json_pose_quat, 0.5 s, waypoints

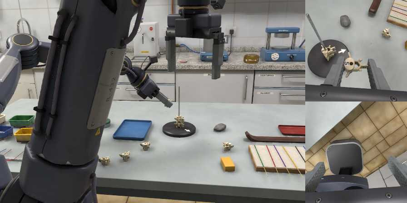R 443 -183 365, 0 0 -100, 0 -100 0, 110. L 692 102 162, 59 -43 -68, -59 -81 0, 39. Camera -86 -553 506, 69 65 -32, 68 -74 -3
{"right": {"position": [0.443, -0.183, 0.365], "rotation": [0.001, 1.000, 0.000, -0.001], "gripper": 0.110}, "left": {"position": [0.692, 0.102, 0.162], "rotation": [0.126, 0.872, -0.286, 0.377], "gripper": 0.039}}

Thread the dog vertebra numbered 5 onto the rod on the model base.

{"right": {"rotation": [0.000, 1.000, 0.000, -0.001]}, "left": {"position": [0.728, 0.126, 0.209], "rotation": [0.049, 0.910, -0.119, 0.395], "gripper": 0.000}}
